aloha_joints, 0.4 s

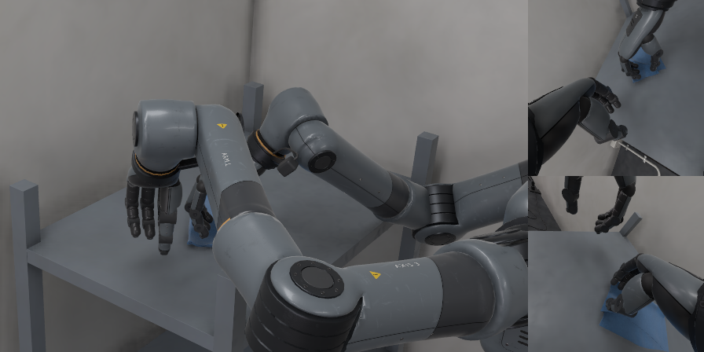R joints 53 6 -38 100 23 -97 35, 565 106 1237, 0 0 -100, 88 47 0, 27, tips 17 27 123, 26 70 124, 6 71 124, -15 69 121. L joints 61 88 -46 115 99 -65 4, 565 250 1286, -7 5 -100, -77 64 8, 36, tips 17 -21 124, 26 -73 124, 6 -73 125, -15 -73 121. Torso joints 841. Camera -128 1101 1912, 48 -77 -43, -83 -55 7
[1.072, 1.528, -0.805, 1.999, 1.734, -1.141, 0.067, 0.38, 0.017, -0.021, 0.124, 0.026, -0.073, 0.124, 0.006, -0.073, 0.125, -0.015, -0.073, 0.121, 0.917, 0.105, -0.666, 1.742, 0.410, -1.687, 0.604, 0.28, 0.017, 0.027, 0.123, 0.026, 0.070, 0.124, 0.006, 0.071, 0.124, -0.015, 0.069, 0.121, 0.841]

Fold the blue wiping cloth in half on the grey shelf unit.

[1.072, 1.528, -0.805, 2.000, 1.735, -1.141, 0.067, 0.38, 0.017, -0.021, 0.124, 0.026, -0.073, 0.124, 0.006, -0.073, 0.125, -0.015, -0.073, 0.121, 0.903, 0.112, -0.670, 1.736, 0.449, -1.645, 0.536, 0.29, 0.017, 0.024, 0.123, 0.026, 0.069, 0.124, 0.006, 0.069, 0.124, -0.015, 0.069, 0.121, 0.841]
